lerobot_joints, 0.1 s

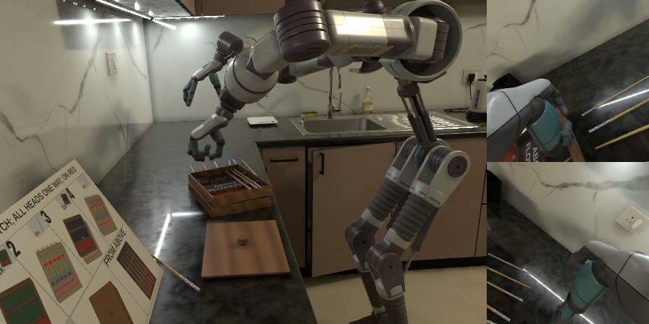R joints 74 65 -40 121 -124 82 -135, 677 -332 1066, 0 0 -100, 100 0 0, 119, tips 21 -14 152, 30 130 154, 6 130 154. L joints 121 27 -116 109 51 -67 101, 710 -5 899, -5 -2 -100, -100 -8 5, 2, tips 24 -42 133, 27 -75 135, 9 -54 92. Torso joints 470. Base. Camera 814 1361 1284, -16 -95 -28, -98 18 -4
{"right_j1.pos": 74.0, "right_j2.pos": 65.4, "right_j3.pos": -40.1, "right_j4.pos": 120.9, "right_j5.pos": -124.1, "right_j6.pos": 82.4, "right_j7.pos": -135.4, "right_grip.pos": 100, "right_thumb_x.pos": 21.3, "right_thumb_y.pos": -13.6, "right_thumb_z.pos": 151.9, "right_index_x.pos": 29.9, "right_index_y.pos": 129.7, "right_index_z.pos": 153.6, "right_middle_x.pos": 5.7, "right_middle_y.pos": 130.4, "right_middle_z.pos": 154.5, "left_j1.pos": 120.5, "left_j2.pos": 27.3, "left_j3.pos": -116.4, "left_j4.pos": 108.6, "left_j5.pos": 50.8, "left_j6.pos": -67.1, "left_j7.pos": 100.8, "left_grip.pos": 2, "left_thumb_x.pos": 24.2, "left_thumb_y.pos": -42.0, "left_thumb_z.pos": 133.1, "left_index_x.pos": 26.8, "left_index_y.pos": -75.0, "left_index_z.pos": 135.4, "left_middle_x.pos": 8.9, "left_middle_y.pos": -54.1, "left_middle_z.pos": 92.3, "t1.pos": 470.0, "forward.pos": 0.0, "left.pos": 0.0, "turn_left.pos": 0.0}

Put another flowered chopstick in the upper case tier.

{"right_j1.pos": 73.9, "right_j2.pos": 65.4, "right_j3.pos": -40.0, "right_j4.pos": 121.0, "right_j5.pos": -124.1, "right_j6.pos": 82.3, "right_j7.pos": -135.3, "right_grip.pos": 100, "right_thumb_x.pos": 21.2, "right_thumb_y.pos": -13.5, "right_thumb_z.pos": 151.9, "right_index_x.pos": 30.0, "right_index_y.pos": 129.5, "right_index_z.pos": 153.6, "right_middle_x.pos": 5.7, "right_middle_y.pos": 130.2, "right_middle_z.pos": 154.5, "left_j1.pos": 118.1, "left_j2.pos": 22.9, "left_j3.pos": -116.7, "left_j4.pos": 104.6, "left_j5.pos": 47.5, "left_j6.pos": -66.5, "left_j7.pos": 101.5, "left_grip.pos": 2, "left_thumb_x.pos": 24.3, "left_thumb_y.pos": -42.6, "left_thumb_z.pos": 133.1, "left_index_x.pos": 26.8, "left_index_y.pos": -75.0, "left_index_z.pos": 135.4, "left_middle_x.pos": 8.9, "left_middle_y.pos": -54.1, "left_middle_z.pos": 92.4, "t1.pos": 470.7, "forward.pos": 0.0, "left.pos": 0.0, "turn_left.pos": 0.0}
